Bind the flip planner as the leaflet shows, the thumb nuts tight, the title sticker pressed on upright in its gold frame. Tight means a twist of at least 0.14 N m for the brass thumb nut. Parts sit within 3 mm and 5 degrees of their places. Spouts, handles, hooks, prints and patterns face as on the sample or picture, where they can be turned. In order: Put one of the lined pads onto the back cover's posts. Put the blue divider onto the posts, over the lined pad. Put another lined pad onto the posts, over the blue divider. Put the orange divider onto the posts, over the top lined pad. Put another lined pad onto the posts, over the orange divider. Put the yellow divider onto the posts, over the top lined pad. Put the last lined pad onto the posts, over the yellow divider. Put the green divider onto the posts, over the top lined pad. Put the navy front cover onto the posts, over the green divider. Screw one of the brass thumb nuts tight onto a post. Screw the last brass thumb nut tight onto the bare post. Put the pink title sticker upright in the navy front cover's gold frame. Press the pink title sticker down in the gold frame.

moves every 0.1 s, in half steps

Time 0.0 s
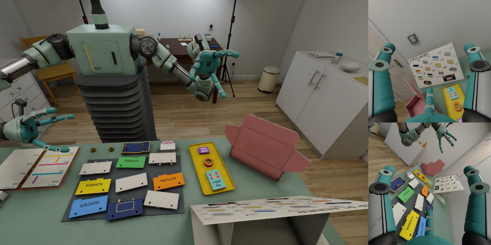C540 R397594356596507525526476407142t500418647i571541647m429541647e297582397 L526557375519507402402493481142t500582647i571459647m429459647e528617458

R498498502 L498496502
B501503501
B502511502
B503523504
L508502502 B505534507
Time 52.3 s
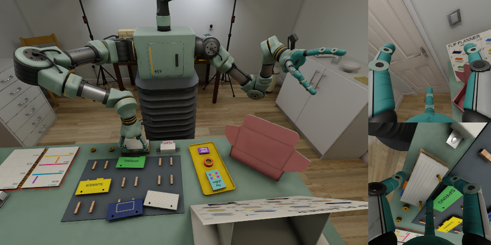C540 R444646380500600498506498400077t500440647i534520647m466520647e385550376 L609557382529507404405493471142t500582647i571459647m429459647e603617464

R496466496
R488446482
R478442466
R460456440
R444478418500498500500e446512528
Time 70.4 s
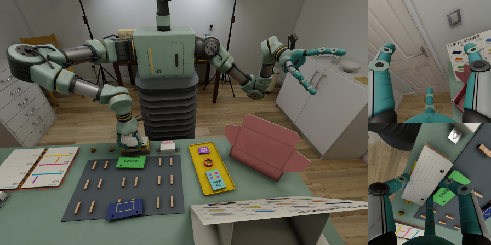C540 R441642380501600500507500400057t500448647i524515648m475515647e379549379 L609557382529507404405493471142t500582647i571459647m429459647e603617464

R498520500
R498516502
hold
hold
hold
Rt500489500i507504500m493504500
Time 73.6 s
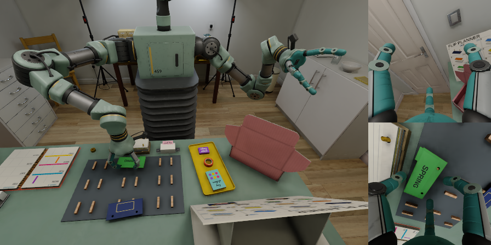C540 R441647358500600500499500400077t500439647i534520647m466520647e382552377 L609557382529507404405493471142t500582647i571459647m429459647e603617464

R498536502
R498528502
R498516502
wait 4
R500498502
hold
hold
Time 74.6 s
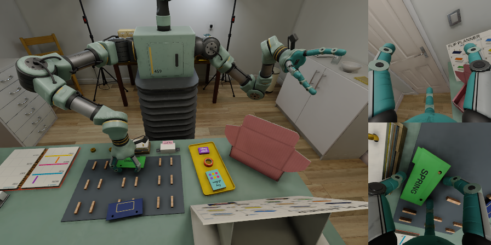C540 R441652358500600500499500400077t500439647i534520647m466520647e383557376 L609557382529507404405493471142t500582647i571459647m429459647e603617464

Rt500508501i498498501m502498501
hold
Rt500507500i498498500
Rt500504499i496498500m503498500
Rm504498500
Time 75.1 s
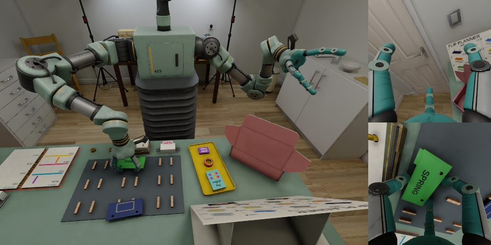C540 R441652358500600500499500400067t500448647i531518647m469518647e383557376 L609557382529507404405493471142t500582647i571459647m429459647e603617464

Rt500503500i497498500
Rt500504500i496497500m504498500
Rt500506500m503497499
hold
Rt500507499i498498499m502497499
Ri499497499m501498500
hold
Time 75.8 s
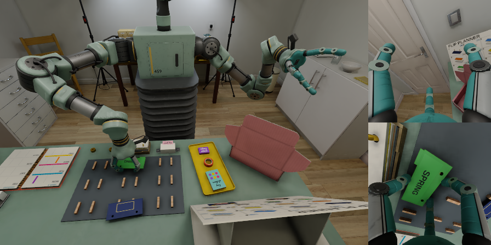C540 R441652358500600500499500400064t500450646i529518648m471518648e383557376 L609557382529507404405493471142t500582647i571459647m429459647e603617464

hold
R498478502
R498456502
R498432502
R498424508
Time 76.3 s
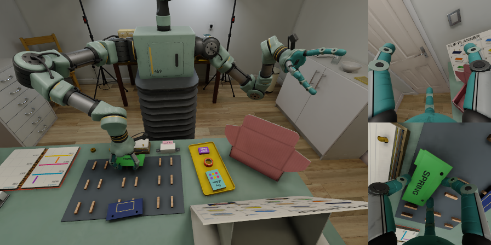C540 R441645358500600500499500400064t500450646i530518648m470519648e382552377 L609557382529507404405493471142t500582647i571459647m429459647e603617464

R500436538500496500500
R502458572498492500500
R504484602498490498500
R504500608498490498500
R504514588498492498500
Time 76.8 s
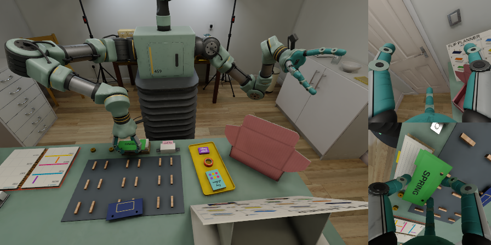C540 R442637373501600498505498400064t500450646i530518648m470519648e380545380 L609557382529507404405493471142t500582647i571459647m429459647e603617464

R502518558498494500500
R500514528500496500500
hold
R498500504
hold
hold
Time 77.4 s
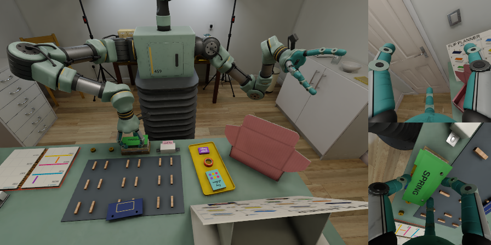C540 R443640381501600498508498400064t500450646i530518648m470519648e381547379 L609557382529507404405493471142t500582647i571459647m429459647e603617464

R498502502
R498506502498502502500
R498510502
R498510502
R498514500
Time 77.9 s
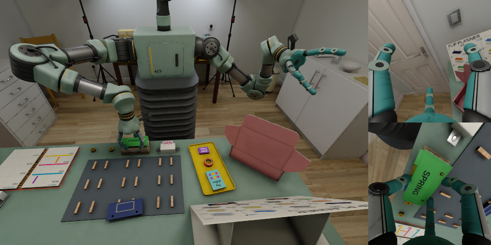C540 R443642381500600497507497400064t500450646i530518648m470519648e382548378 L609558382529507404405493471142t500582647i571459647m429459647e603617464

R498516500
hold
hold
hold
Rt500493500i503502500m497502500
hold
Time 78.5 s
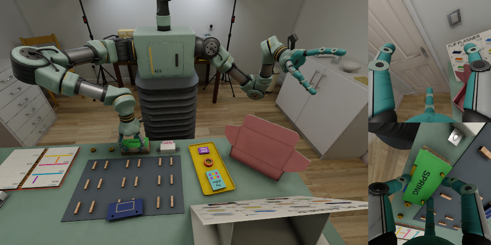C540 R443644381500600497507497400065t500449646i530519648m470519648e382550378 L609557382529507404405493471142t500582647i571459647m429459647e603617464

Rt500493500i503502500m497502500
Rt500494500i503501500m497501500
Rt500496500i502500499m498500499
hold
hold
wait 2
